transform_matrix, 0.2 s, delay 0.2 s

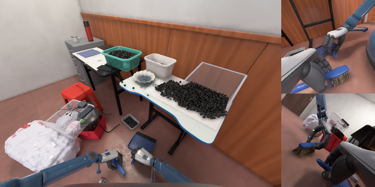R 512 54 55, 29 44 -85, 40 75 52, 27, tips 21 40 177, 30 85 179, 6 91 178, -18 86 173, -39 87 155. L 455 197 64, -21 -31 -93, -71 70 -8, 32, tips 22 -36 177, 30 -88 178, 6 -89 178, -18 -87 173, -39 -87 155. Head 0 40. Camera 139 1 1159, 76 0 -65, 0 -100 0
right matrix: -0.870 0.396 0.294 0.512 0.491 0.753 0.437 0.054 -0.048 0.525 -0.850 0.055; gripper: 0.027; thumb: 0.021 0.040 0.177; index: 0.030 0.085 0.179; middle: 0.006 0.091 0.178; ring: -0.018 0.086 0.173; little: -0.039 0.087 0.155
left matrix: -0.673 -0.709 -0.209 0.455 -0.641 0.701 -0.312 0.197 0.368 -0.076 -0.927 0.064; gripper: 0.032; thumb: 0.022 -0.036 0.177; index: 0.030 -0.088 0.178; middle: 0.006 -0.089 0.178; ring: -0.018 -0.087 0.173; little: -0.039 -0.087 0.155
head: 0.000 0.699

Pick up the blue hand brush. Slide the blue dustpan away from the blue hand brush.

right matrix: -0.870 0.397 0.294 0.512 0.492 0.753 0.437 0.054 -0.048 0.525 -0.850 0.054; gripper: 0.006; thumb: 0.024 0.075 0.165; index: 0.029 0.069 0.172; middle: 0.006 0.079 0.174; ring: -0.018 0.082 0.172; little: -0.039 0.084 0.155
left matrix: -0.673 -0.709 -0.210 0.455 -0.641 0.701 -0.313 0.198 0.369 -0.076 -0.926 0.068; gripper: 0.015; thumb: 0.024 -0.071 0.166; index: 0.029 -0.069 0.172; middle: 0.006 -0.079 0.174; ring: -0.017 -0.083 0.171; little: -0.039 -0.086 0.155
